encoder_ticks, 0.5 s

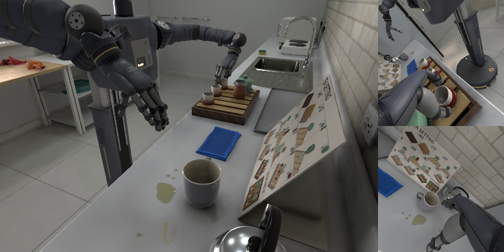R joints 34 123 -31 129 101 -45 26, 388 -412 1125, 0 0 -100, 100 0 0, 96, tips 15 -12 123, 21 106 124, 4 106 125, -13 107 122, -28 104 102. L joints 56 84 -60 107 123 -85 -86, 367 355 987, -1 0 -100, 27 96 -1, 62, tips 15 -8 124, 24 -85 126, 6 -85 125, -10 -40 63, -22 -39 57. Torso joints 714. Base. Camera 681 -808 1364, -35 80 -48, 92 40 0
2438,3451,1701,3516,3195,1536,2344,96,15,-12,123,21,106,124,4,106,125,-13,107,122,-28,104,102,2690,3005,1365,3269,3450,1084,1075,62,15,-8,124,24,-85,126,6,-85,125,-10,-40,63,-22,-39,57,714,0,0,2048

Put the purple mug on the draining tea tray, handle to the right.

2437,3451,1702,3516,3195,1536,2344,96,15,-12,123,21,106,124,4,106,125,-13,107,122,-28,104,102,2757,2978,1425,3264,3452,1081,1279,62,15,-8,124,24,-86,126,6,-85,125,-10,-41,65,-21,-39,59,714,0,0,2048
